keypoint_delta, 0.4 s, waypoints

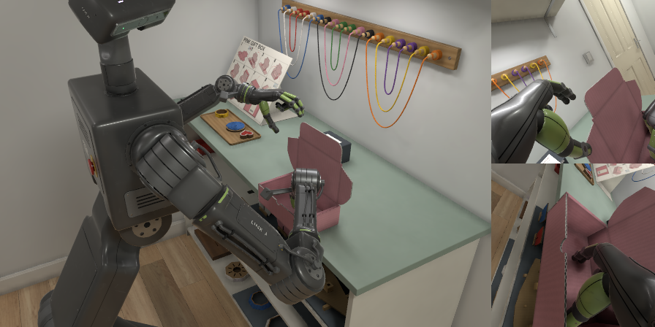R 144 780 1014, 16 98 5, -10 -4 99, 96, tips 15 -15 121, 23 101 125, 6 106 125, -10 40 66, -21 39 59. L 116 562 1198, 57 74 -35, -74 65 17, 79, tips 15 0 124, 23 -94 125, 7 -94 125, -10 -41 66, -22 -39 60. Base. Camera 1614, -1 51 86, 100 2 0

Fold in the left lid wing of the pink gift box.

R500516498496499504498501489t504507501i502490502m500500500r500501500l500500500 L516503496519488487507485503t500500500i500501500m499501500r500500500l500500500 B500500500
